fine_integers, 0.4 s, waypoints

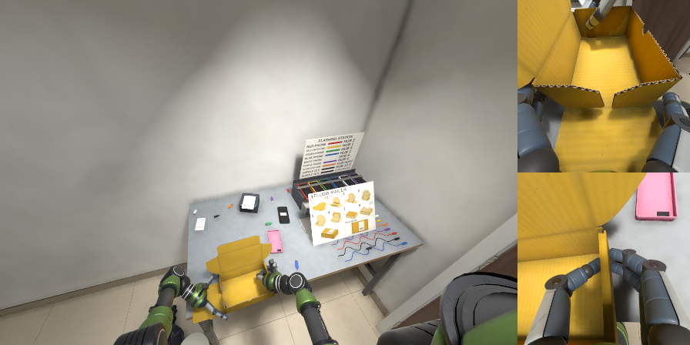R 530 -145 856, 71 11 -70, 8 -99 -7, 5, tips 0 -7 141, 12 14 145, -12 15 146. L 483 53 848, 6 -89 -46, -99 -1 -12, 126, tips 0 92 135, 12 -91 136, -12 -86 139. Base. Head -13 37. Camera 117 -19 1776, 78 -18 -60, -22 -98 0
53001,-14499,85627,-28109,-740,-11724,456,0,-677,14063,1152,1441,14543,-1151,1536,14557,48289,5251,84816,15294,-16278,10582,12610,0,9176,13510,1151,-9053,13645,-1152,-8643,13916,0,0,0,-2239,6423

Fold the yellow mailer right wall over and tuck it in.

52982,-14592,84992,-28070,-861,-12213,0,0,125,13735,1151,739,14294,-1151,521,14206,48339,5280,84793,15293,-16282,10583,12610,0,8712,13801,1151,-8709,13873,-1151,-8665,13892,3,7,5,-2239,6423
